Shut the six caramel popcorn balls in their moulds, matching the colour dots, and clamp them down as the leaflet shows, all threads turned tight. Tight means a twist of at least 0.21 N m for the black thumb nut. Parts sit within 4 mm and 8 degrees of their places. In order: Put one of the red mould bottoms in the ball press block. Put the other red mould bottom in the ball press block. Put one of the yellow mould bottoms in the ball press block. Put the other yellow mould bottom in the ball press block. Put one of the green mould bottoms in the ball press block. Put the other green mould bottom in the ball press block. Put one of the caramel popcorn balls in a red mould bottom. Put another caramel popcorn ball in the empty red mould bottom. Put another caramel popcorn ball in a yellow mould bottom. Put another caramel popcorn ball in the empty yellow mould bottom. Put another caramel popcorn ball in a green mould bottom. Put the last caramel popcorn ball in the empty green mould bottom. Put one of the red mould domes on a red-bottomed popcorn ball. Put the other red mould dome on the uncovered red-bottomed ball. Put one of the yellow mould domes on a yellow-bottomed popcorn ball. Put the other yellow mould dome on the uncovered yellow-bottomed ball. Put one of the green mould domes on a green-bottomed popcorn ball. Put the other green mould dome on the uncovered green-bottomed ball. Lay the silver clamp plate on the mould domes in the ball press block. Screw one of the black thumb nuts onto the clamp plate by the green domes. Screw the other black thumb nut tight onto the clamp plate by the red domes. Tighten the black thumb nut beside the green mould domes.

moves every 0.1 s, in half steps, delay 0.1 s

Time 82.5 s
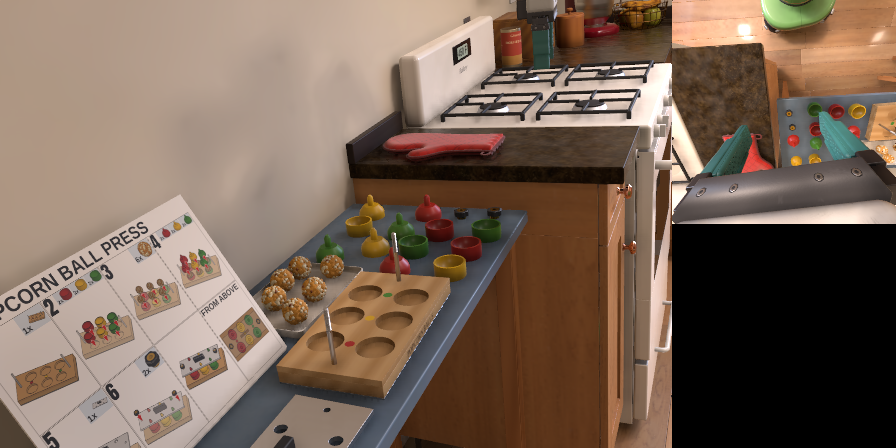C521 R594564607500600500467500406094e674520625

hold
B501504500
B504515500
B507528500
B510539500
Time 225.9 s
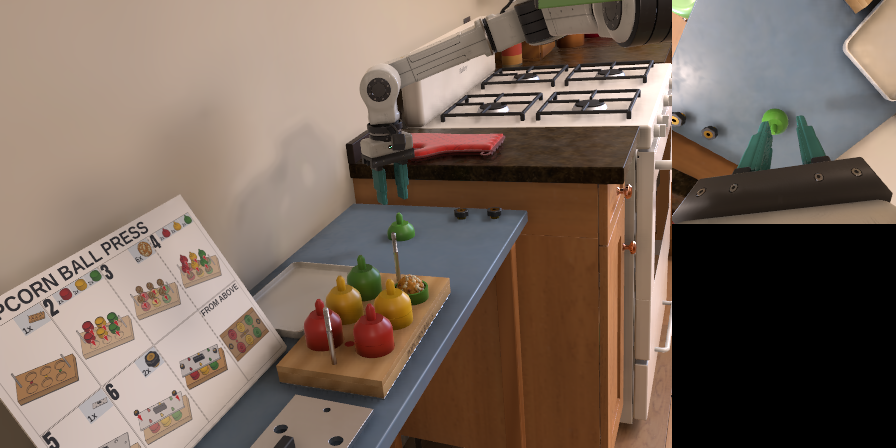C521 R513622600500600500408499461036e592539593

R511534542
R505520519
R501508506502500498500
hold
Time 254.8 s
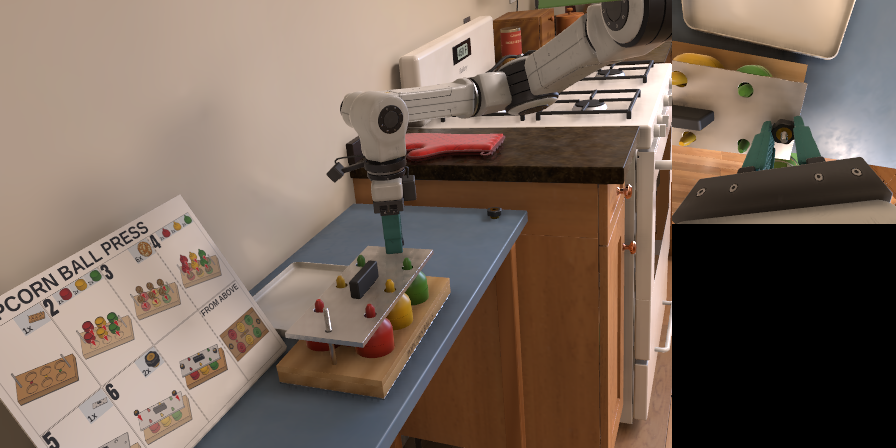C521 R509621538500600500519500598029e579568582

R504504501500612500500e505518493
R504504501500610500500e502502500
R504504501500610500500e502502500
R504504501500610500500e502500500
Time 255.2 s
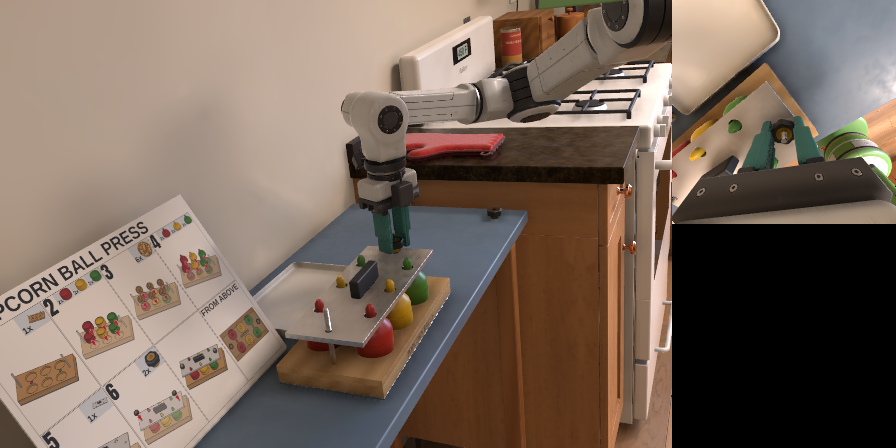C521 R509622538500600500584500554029e580571580

R502504498500612500500e505508497
R502504498498612500500e504504499
R502504498498610500500
R502504500500610500500
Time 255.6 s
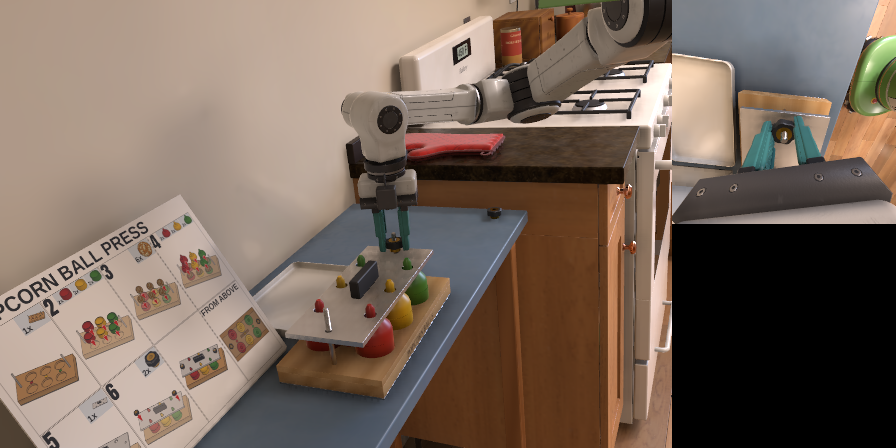C521 R509622538500600500597500476029e580572580

R502504500500606500514
R502504500500576502500
R502504500500542502500
R502504500500518500500
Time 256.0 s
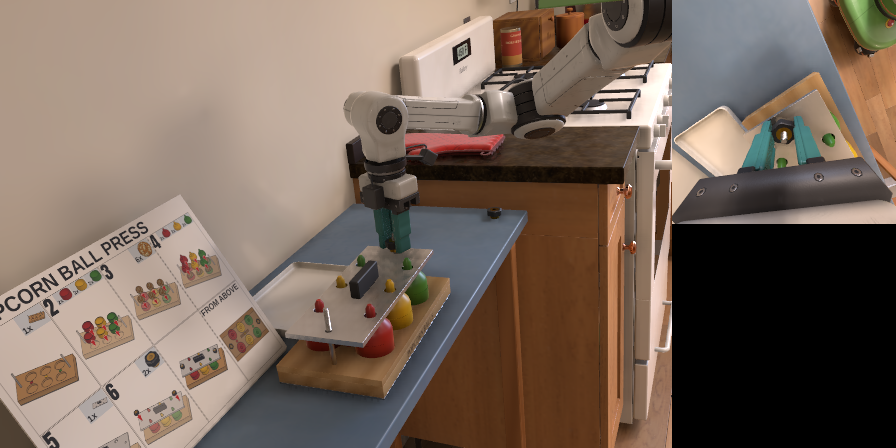C521 R509622538500600500564500423032e581578576

hold
hold
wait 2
R500500500500458500500
R500500498500414500500
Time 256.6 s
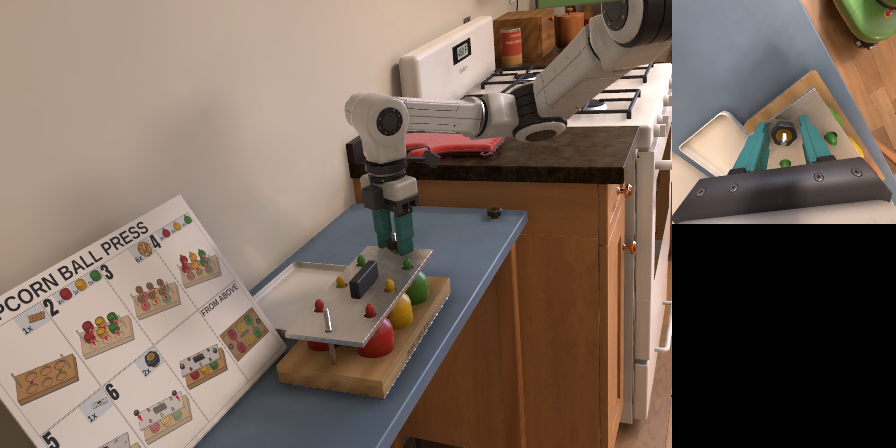C521 R509622538500600500560500420043e582579576

R500498500500396500500
R500498500500394500500
R500498500500394500500
R500500500500396500500
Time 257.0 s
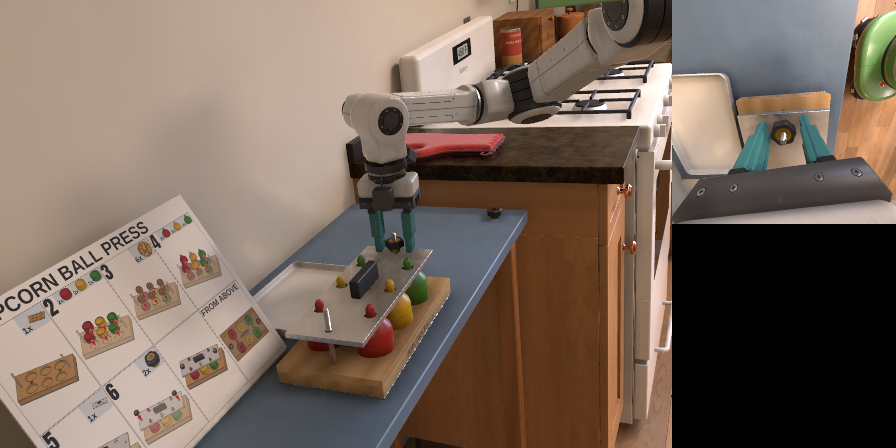C521 R509622538500600500597500477043e580571581

R502500500500396500500e494466513
R502498500500396500500
R500498500500396500500
R500500502500394500500
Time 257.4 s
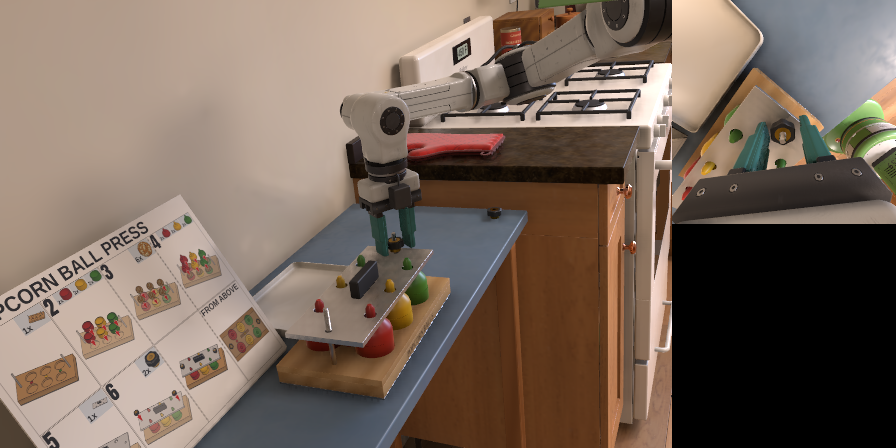C521 R509622538500600500585500552043e579562584

R500500500500394500500e490470509
R500498500500396500500
R500498498500396500500
R500498500500394500500
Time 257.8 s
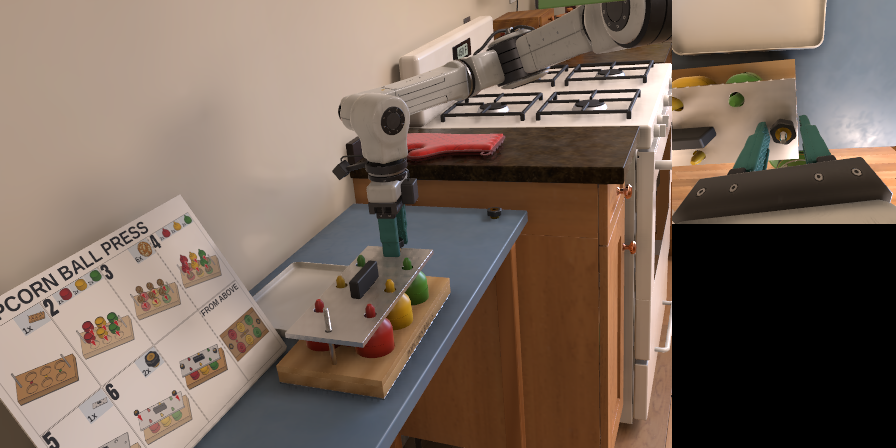C521 R509622538500600500524500597043e576555586

R500498500500394500500e489474502
R500500502500396500500
R500500500500396500500
R500498500500394500500
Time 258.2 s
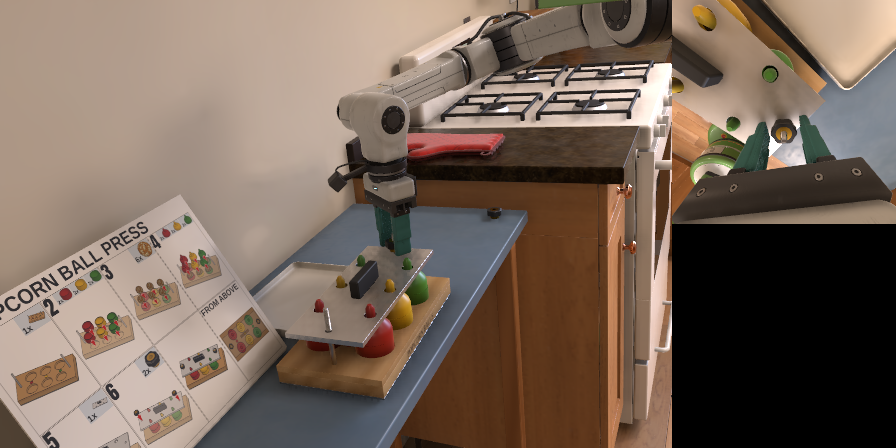C521 R509622539500600500449500586043e575549587

R500498500500394498500e491476503
R502498500500396498500
R500500500500396500500
R500498500500396500500
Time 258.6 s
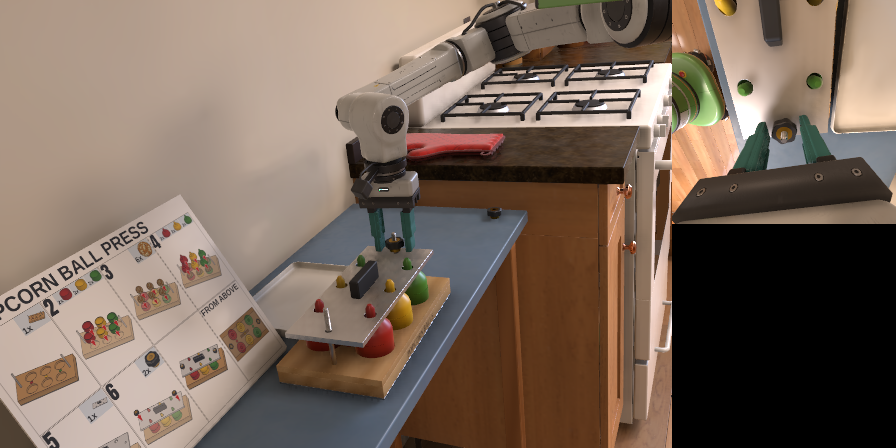C521 R509622539500600500403500525043e572543588

R500500498500394500500e496484501
R500500500500394500500
R500498500500396500500
R500498500500396500460
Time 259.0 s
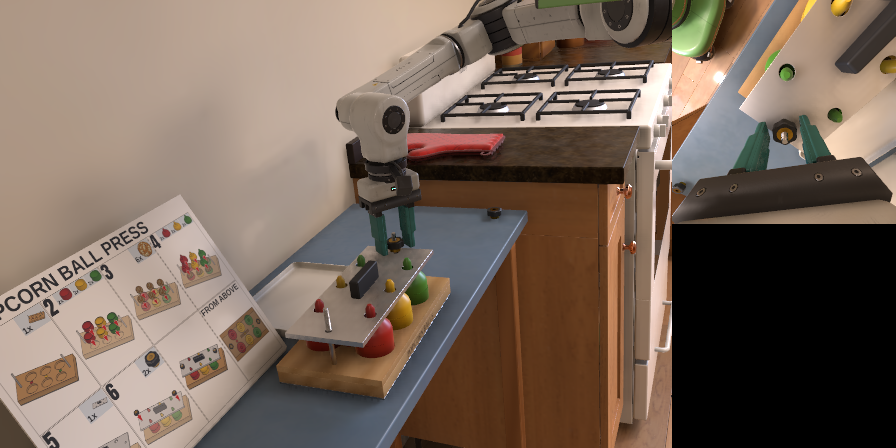C521 R509622539500600500414500450043e571539588

R500498500500394500460
R500500500500402498460e494490499
R500500498500438498460
R502500500
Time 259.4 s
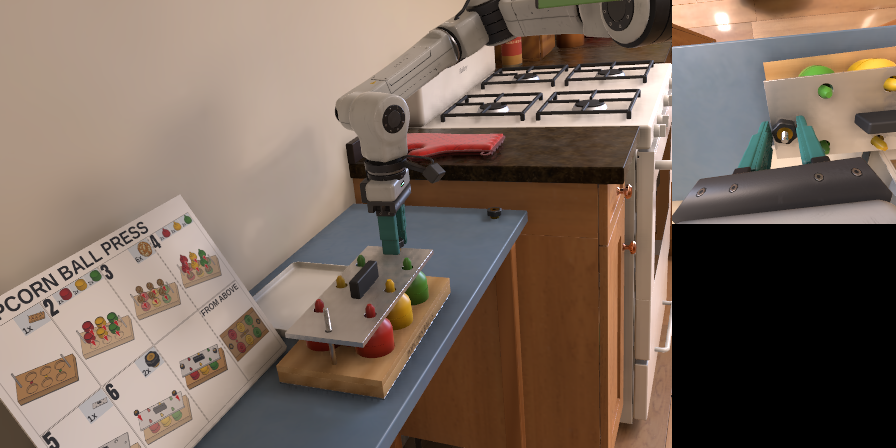C521 R509622538500600500472500404032e569535588

hold
R502500500500500500500
hold
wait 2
R502500500500546500500
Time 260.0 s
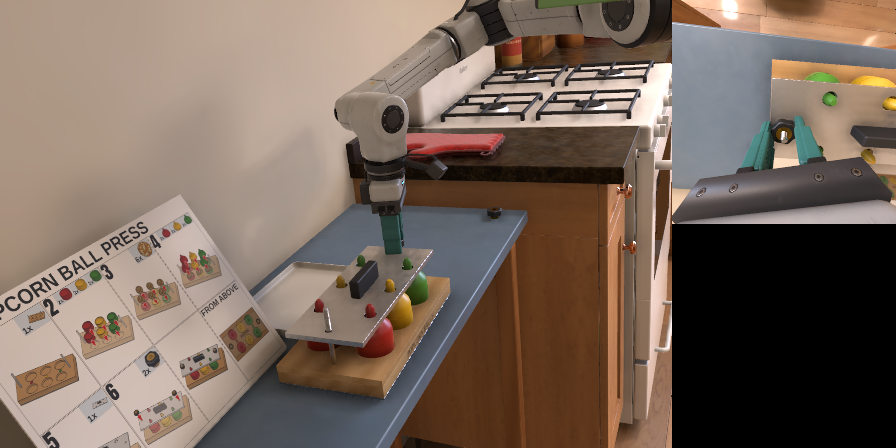C521 R509622538500600500482500402031e569535588

R502500500500592500500
R502500500500612500500
R502500500500614500500e510522502
R502500500500614500500
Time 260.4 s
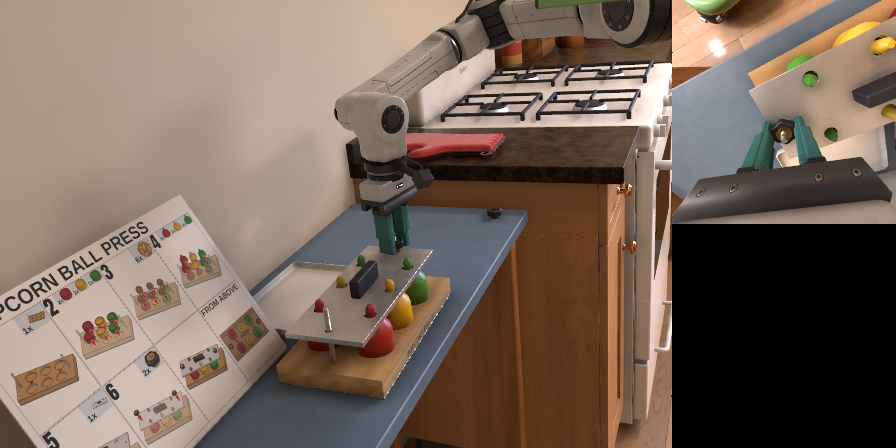C521 R509622538500600500428500431031e570536588

R502500500500612500500
R502500500500612500500
R502500500500614500500e512528500
R502500500500614500500
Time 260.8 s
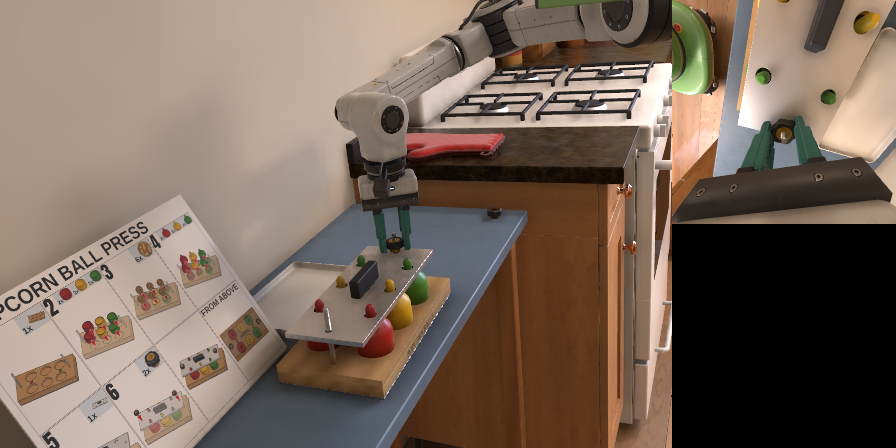C521 R509622538500600500400500506031e571541588

R502500500500614500500
R502500500500614500500
R502500500500612500500e512530498
R502500500500612500500
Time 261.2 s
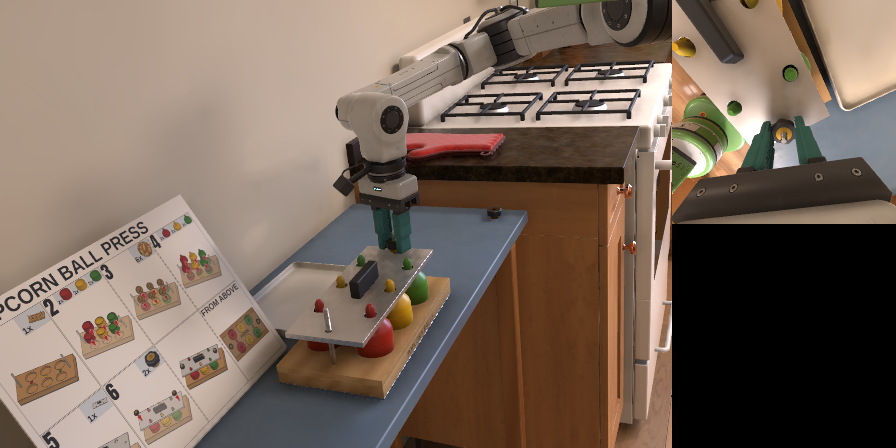C521 R509622538500600500437500578031e573546587

R502500500500612500500
R502500500500612500500
R502500500500612500500e513536494
R502500500500612500500
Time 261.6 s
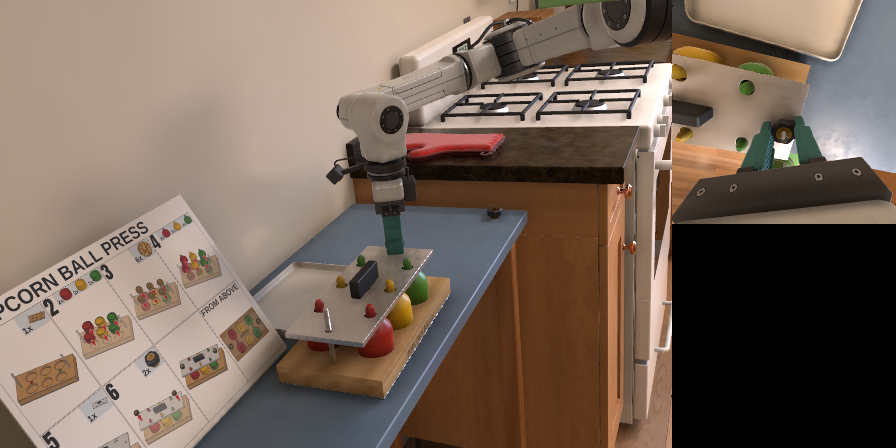C521 R509622538500600500515500599031e575552587

R502500500500612500500
R502500500500612500500e512542488
R502500500500612500500
R502500500500610500500
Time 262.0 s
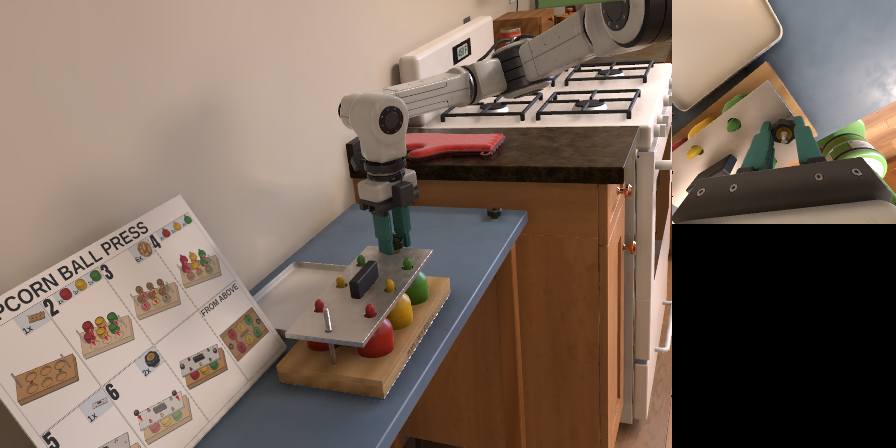C521 R509622538500600500583500556031e578560585

R502500500500610500500
R502500500500612500500
R502500500500612500500
R502500500500612500500e510546477
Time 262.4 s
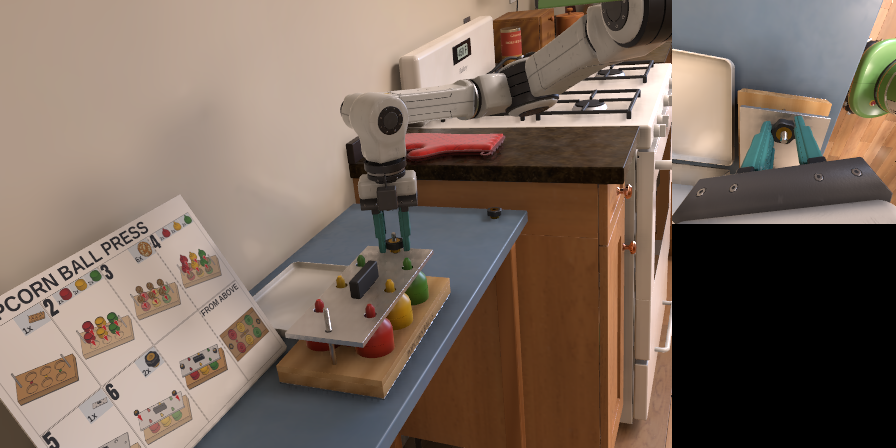C521 R509622538500600500598500478031e580569581

R502500500500606500513
R502500500500576500500
R502500500500542500500
R502500500500518500500
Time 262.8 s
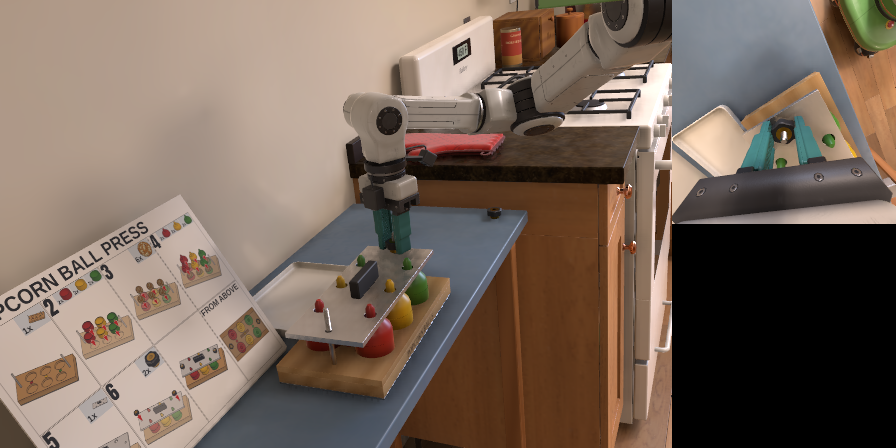C521 R509622538500600500565500424033e581577577

hold
hold
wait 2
R500500500500454500500
R500500500500410500500
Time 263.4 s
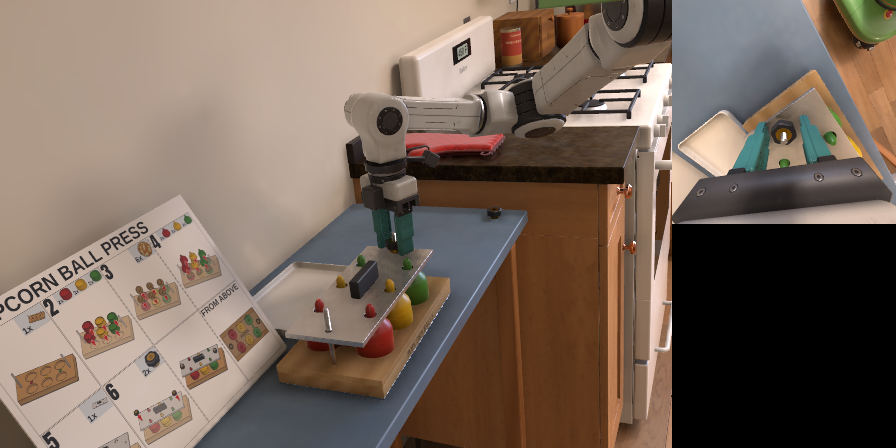C521 R509622538500600500561500421044e581578577

R500498500500392500500
R500498500500392500500
R502498500500392500500e493464517
R502500500500392500500
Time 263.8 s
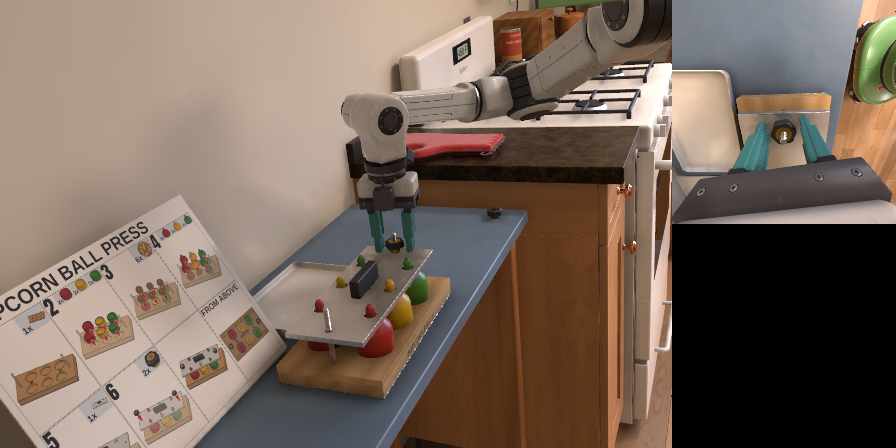C521 R509622538500600500598500481044e580569581

R500500500500390500500
R500498500500390500500
R500498500500392500500
R500500500500392500500
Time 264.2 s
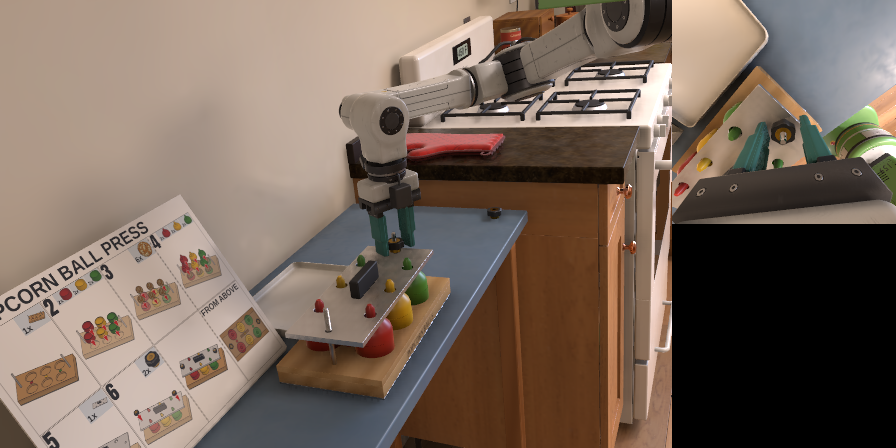C521 R509622538500600500581500558044e578561585

R500500500500390500500e493470507
R502498500500390500500
R502498500500392500500
R500500500500392500500
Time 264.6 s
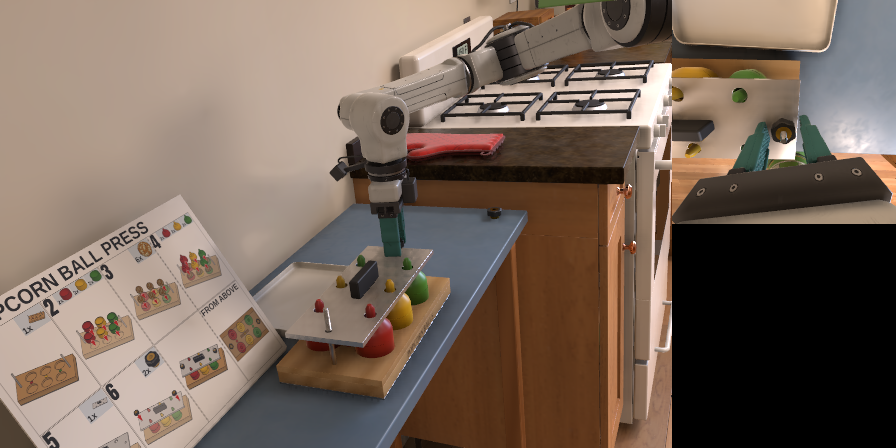C521 R509622538500600500514500599044e576553586

R500500500500392500500e489476502
R500498500500390500500
R500498500500390500500
R500498500500392500500
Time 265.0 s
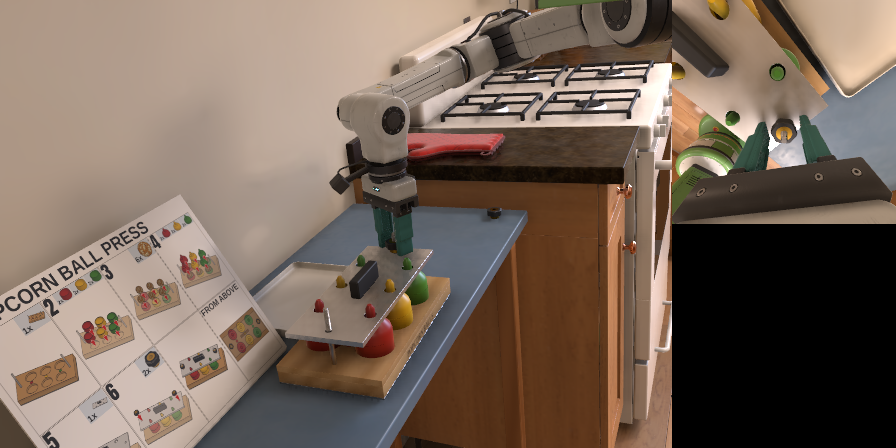C521 R509622538500600500438500579044e574547588

R500500500500392498500e492482501
R500500500500390500500
R500500500500390500500
R500498500500392500500
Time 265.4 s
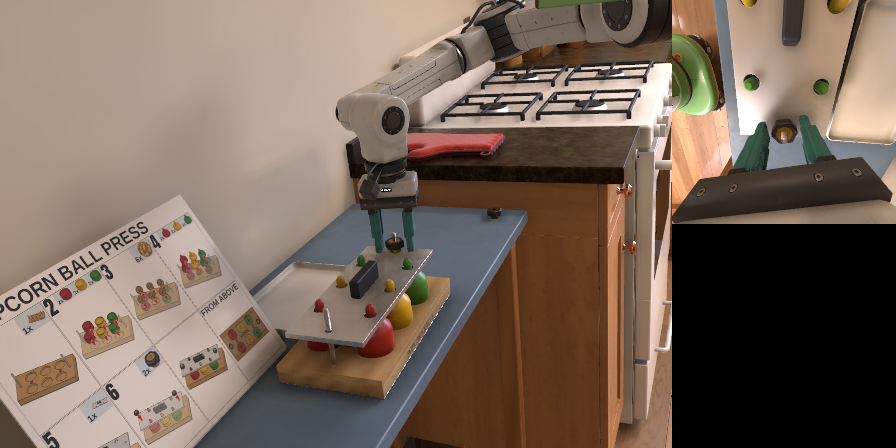C521 R509622539500600500400500509044e572542588

R500498500500392498500
R500500500500390498500
R500500498500390500500e494488499
R500500498500392500460
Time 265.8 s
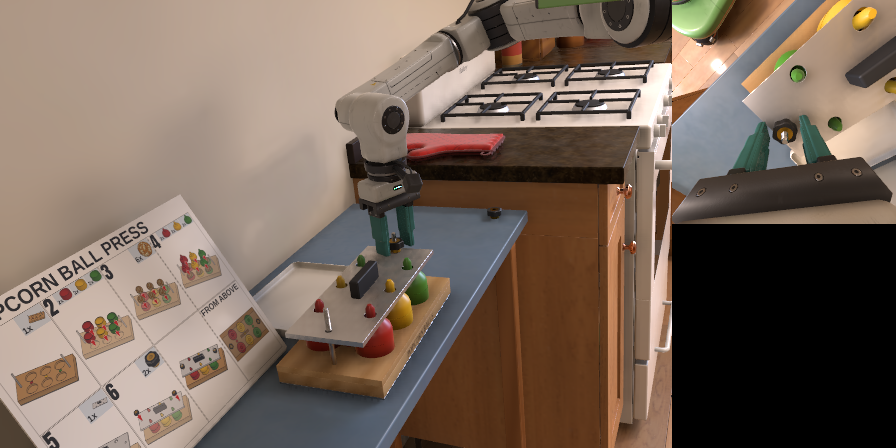C521 R509622539500600500425501434044e570537588

R502498500500392500460
R500498500500398500460
R500500500500436500500
R500500500500476500462
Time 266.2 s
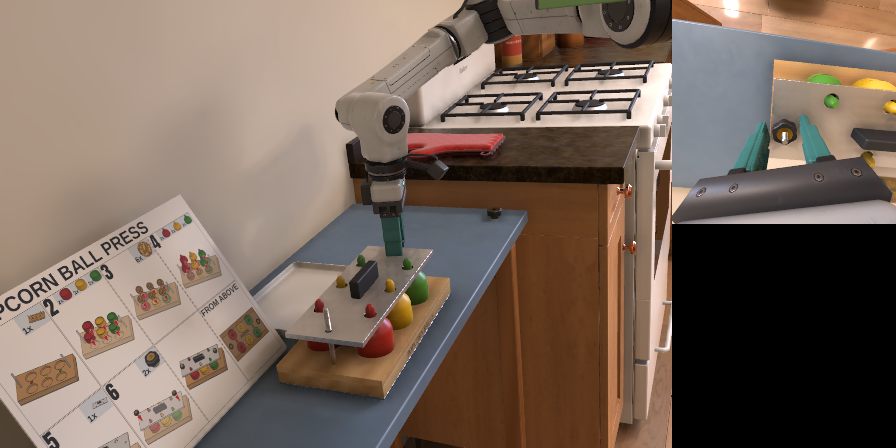C521 R509622538500600500493500400038e569533588

hold
hold
hold
hold
R500500500500544500500
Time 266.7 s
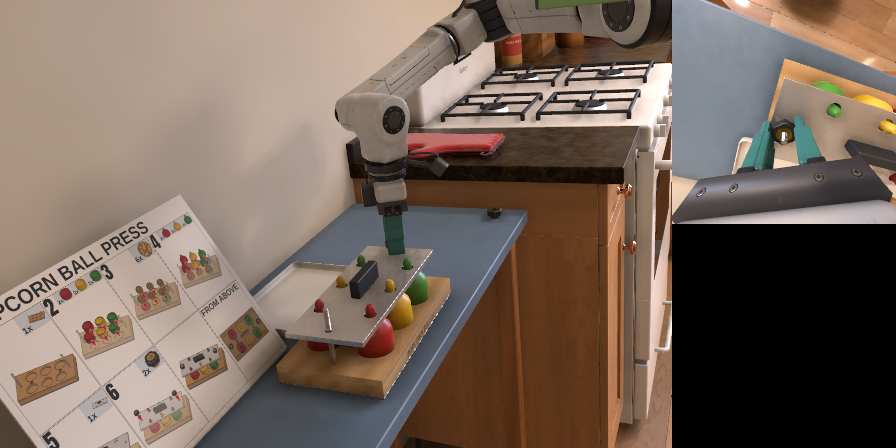C521 R509622538500600500504500400030e569533588

R500500500500588500500e506518501
R500500500500606500500
R500500500500606500500
R500500502500606500500
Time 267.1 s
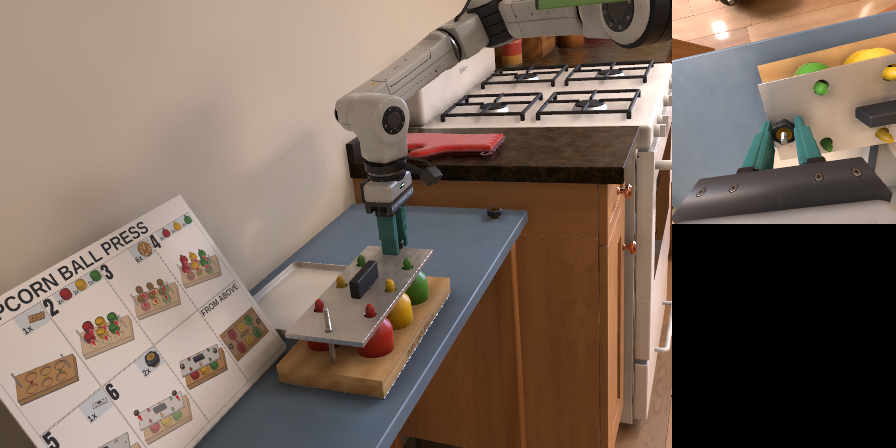C521 R509622538500600500446500416030e569536588

R500500502500608500500e510522502
R502500502500608500500
R502500502500608500500
R502500502500608500500
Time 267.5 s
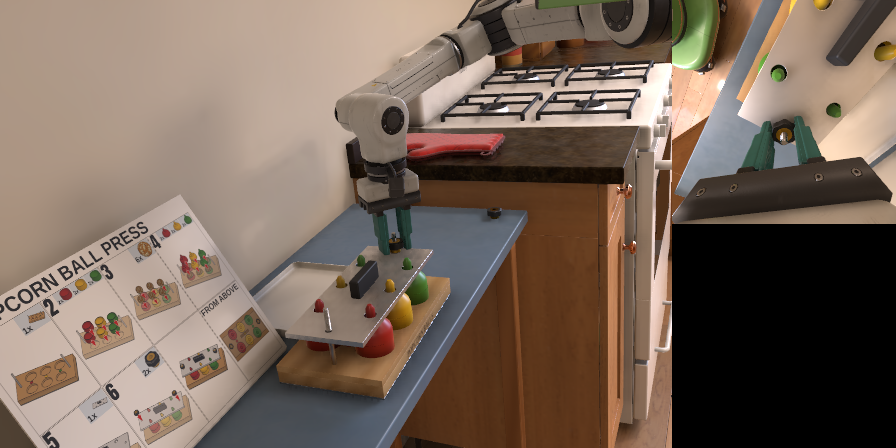C521 R509622538500600500402500479030e571540588

R502500502500606500500e510524500
R502500502500606500500
R502500502500608500500
R504500503500608500500
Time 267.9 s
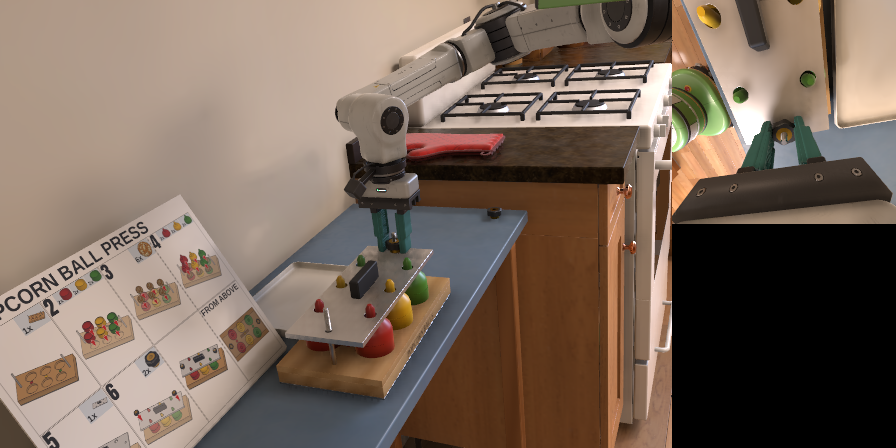C521 R509622538500600500417500555030e572544588

R504500503500606500500e514530498
R504500501500606500500
R502500500500608500500
R502500500500608500500
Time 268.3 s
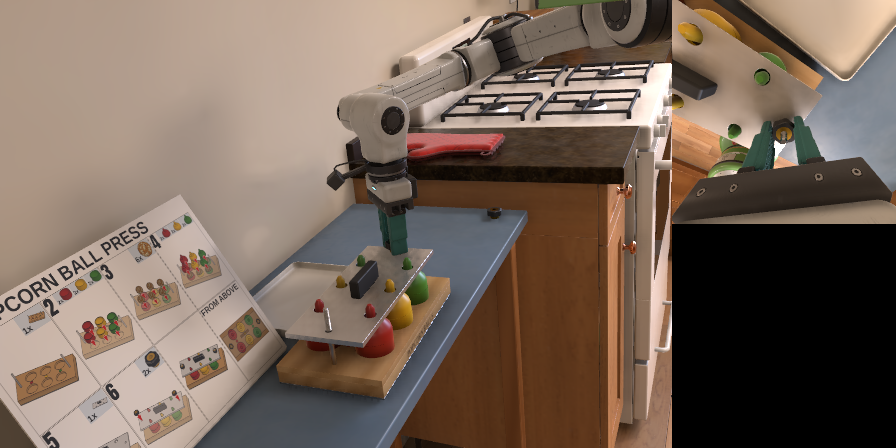C521 R509622538500600500481500598029e575550587

R502500500500606500500e508534491
R502500500500606500500
R502500500500608500500
R502500500500608500500
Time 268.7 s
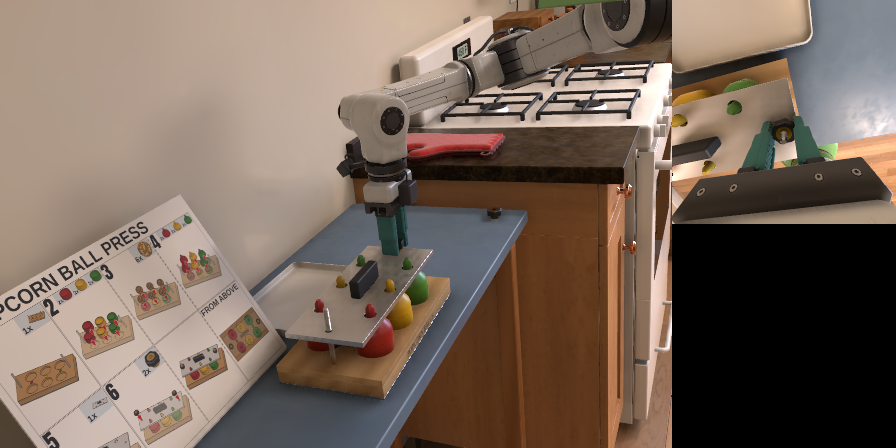C521 R509622538500600500556500583029e577557586

R502500500500606500500
R502500500500606500500e512542486
R502500500500608500500
R502500500500608500500
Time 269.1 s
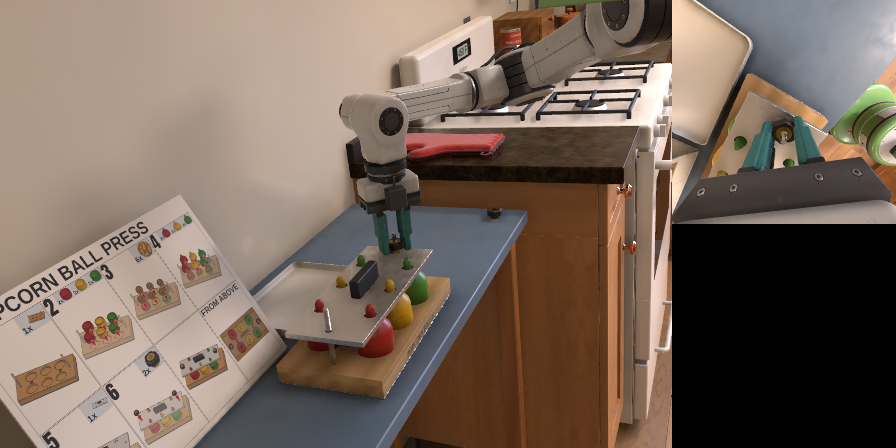C521 R509622538500600500598500518029e578564583

R502500500500606500500
R502500500500606502500
R502500500500602502514
R502500500500574500500
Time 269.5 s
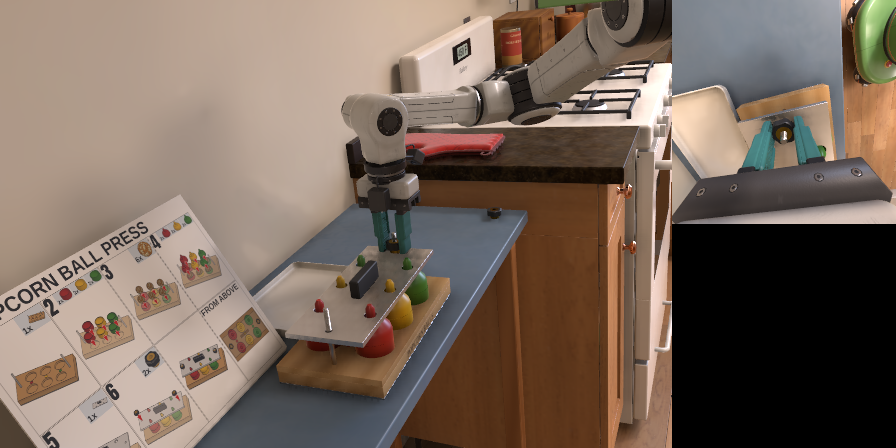C521 R509622538500600500582500443029e580572580

R502500500500540500500
R502500500500516500500
hold
hold
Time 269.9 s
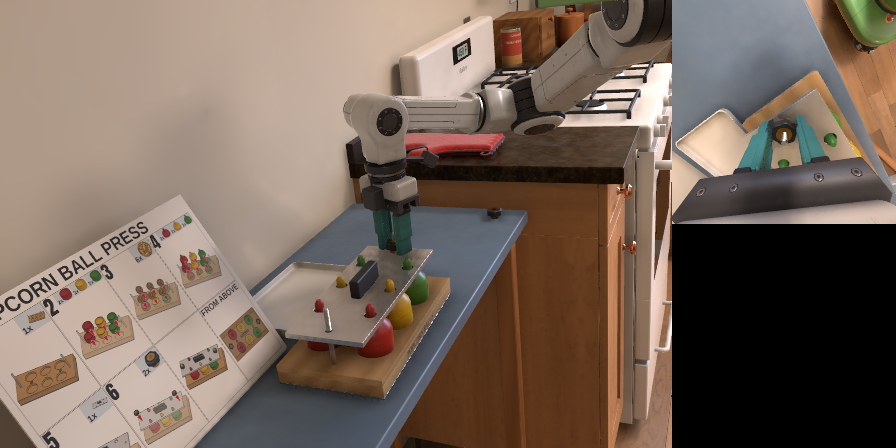C521 R509622539500600500563500422040e581576577

hold
hold
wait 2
R500498500500456500500
R500498500500412500500
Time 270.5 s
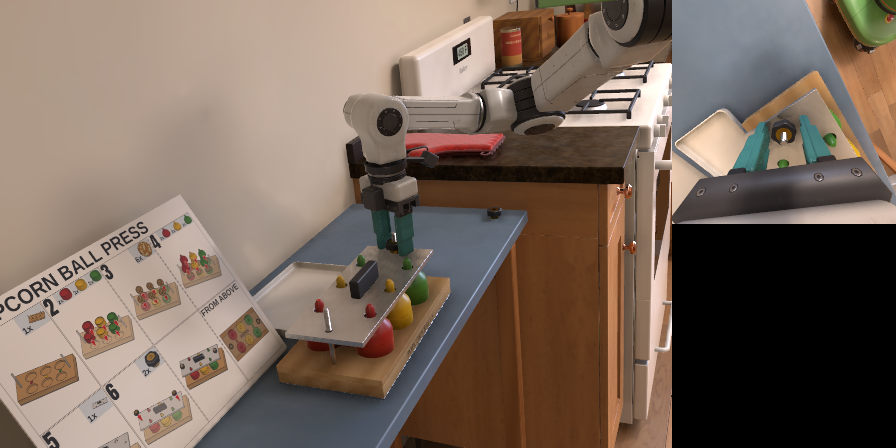C521 R509622538500600500566500425043e581576577

R500500500500394500500e493462521
R502500500500392500500
R502498500500392500500
R500498500500394500500
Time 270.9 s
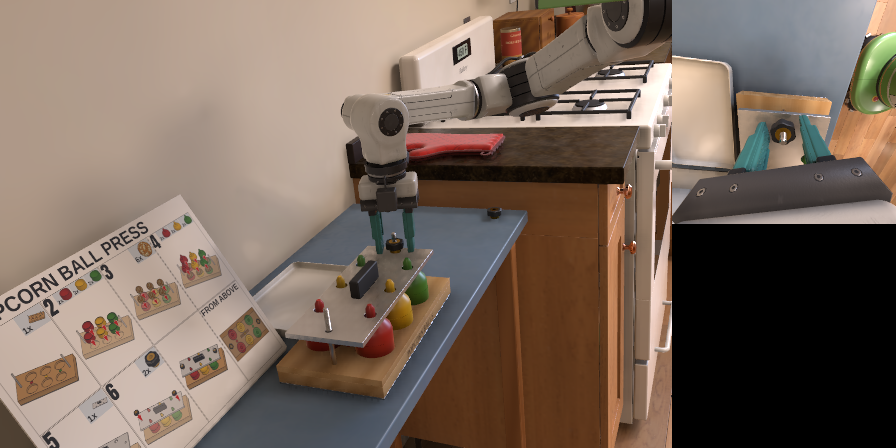C521 R509622538500600500600500493043e580569581

R500500500500394500500
R500500500500392500500e492468511
R500498500500392500500
R500498500500394500500
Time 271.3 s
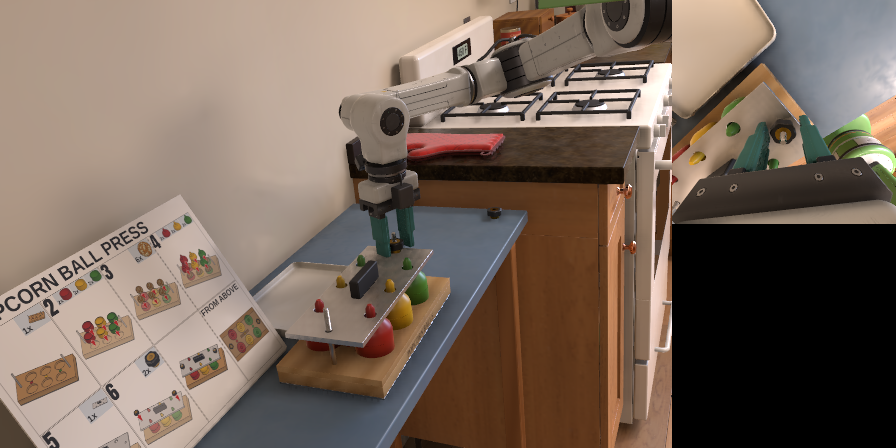C521 R509622538500600500575500566043e578560585

R500498500500394500500
R502500500500392500500
R502500500500392500500e493474505
R500498500500394500500
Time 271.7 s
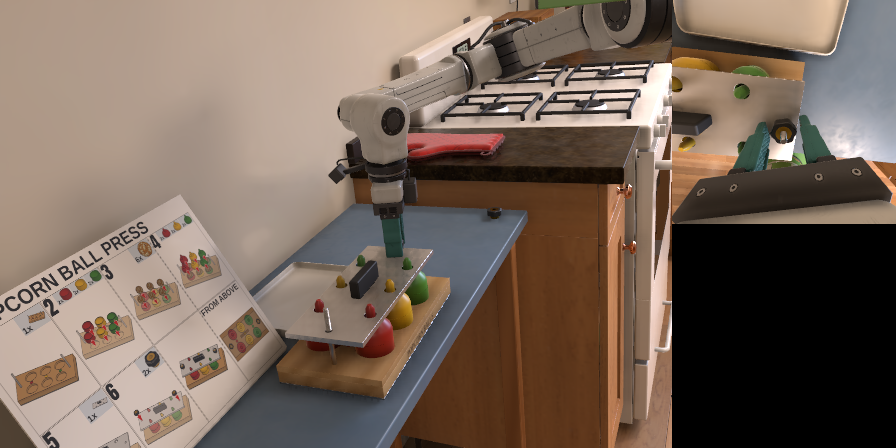C521 R509622539500600500505500600043e576552587

R500500500500394500500
R500498500500392500500
R500498500500392500500e493476503
R500498500500392500500
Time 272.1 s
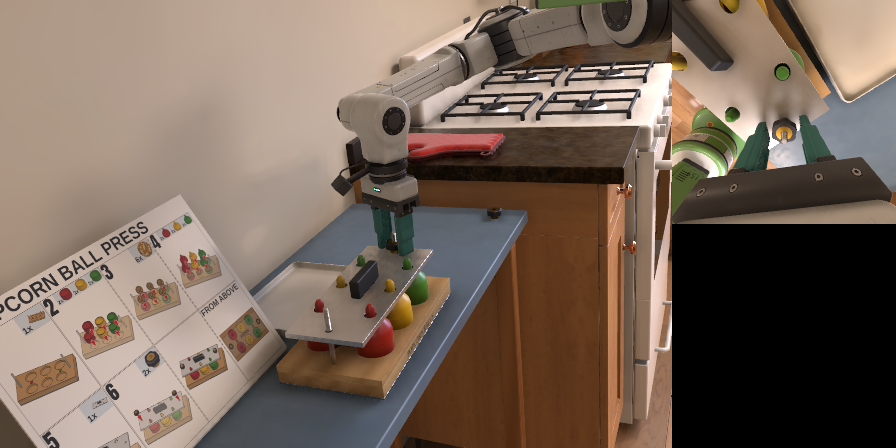C521 R509622538500600500432499573043e574546588

R500500500500394498500
R500500500500394498500
R500500500500392500500e494480501
R500500500500392500500
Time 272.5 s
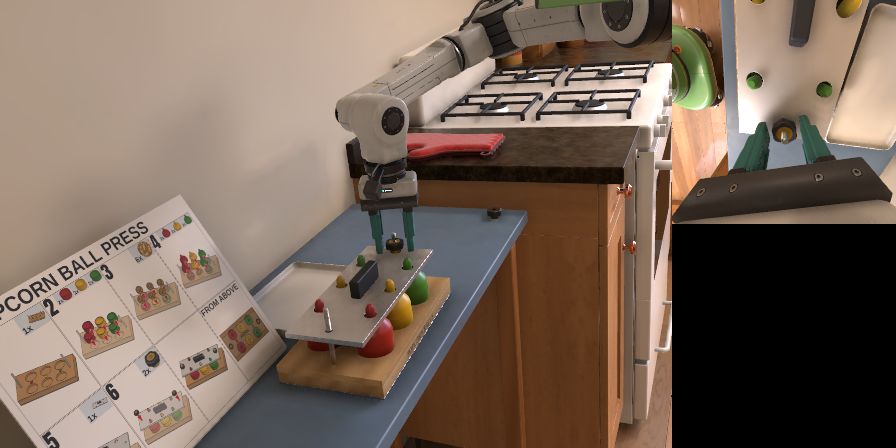C521 R509622538500600500400500503043e571541588

R500498500500394500500
R500498500500394500500e494484499
R500498500500392500500
R500500500500392500460
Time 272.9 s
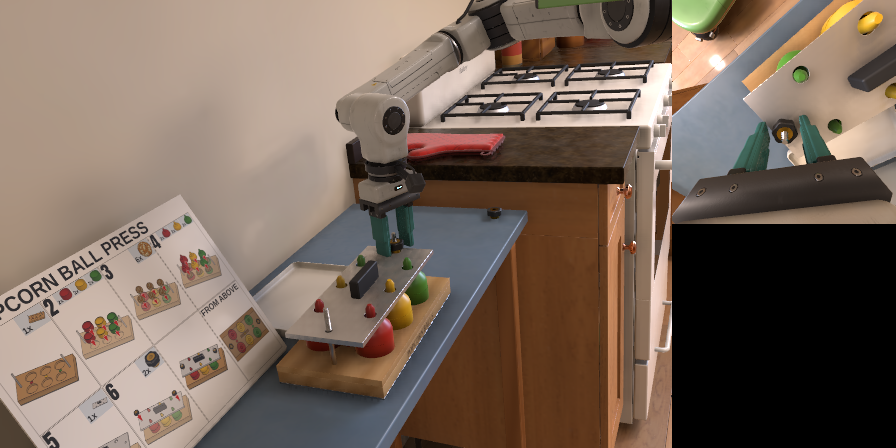C521 R509622538500600500428500431043e570537588

R500500500500392498460
R500500500500400500460e492490497
R500500498500438500500
R502500500500478500460
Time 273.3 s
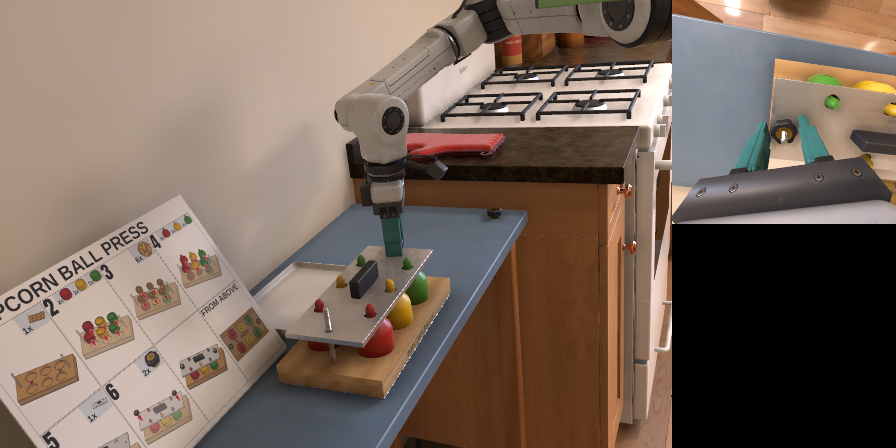C521 R509622538500600500493500400036e569534587

hold
hold
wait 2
R500498500500544500500
R500498500500586500500
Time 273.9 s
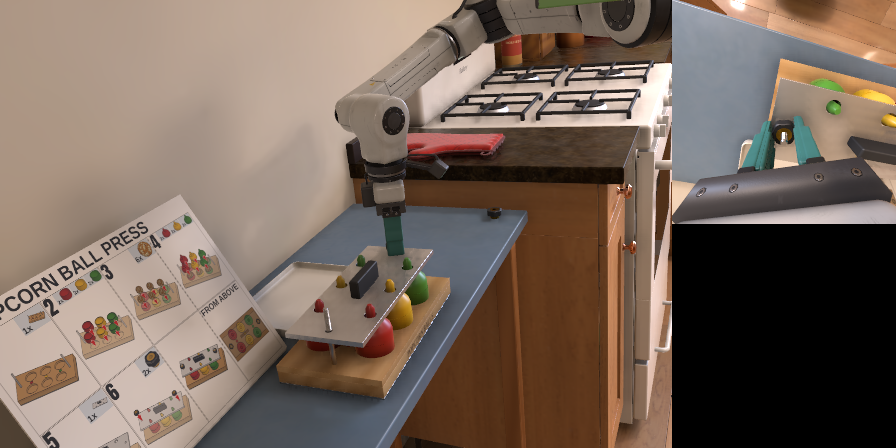C521 R509622538500600500497500400029e569533587

R500498500500604500500
R500498502500606500500e508520501
R500498502500606500500
R500498502500606500500
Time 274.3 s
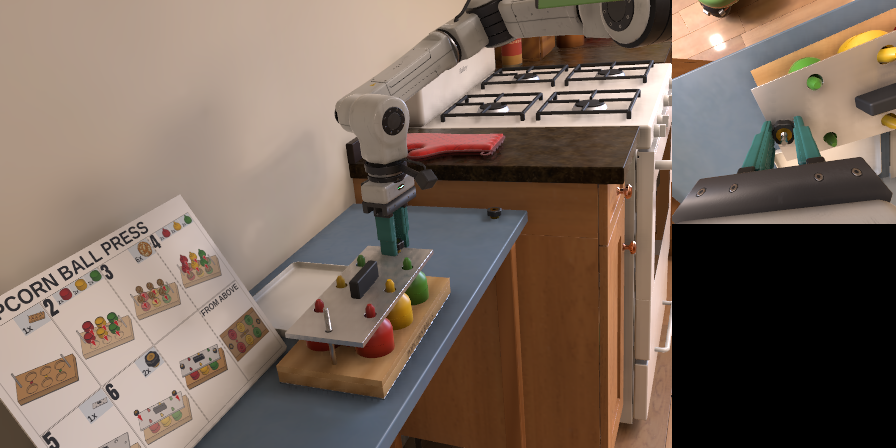C521 R509622538500600500433500425029e570536588

R502498502500606500500
R502498502500606500500e512520502
R502498502500606500500
R502498502500606500500
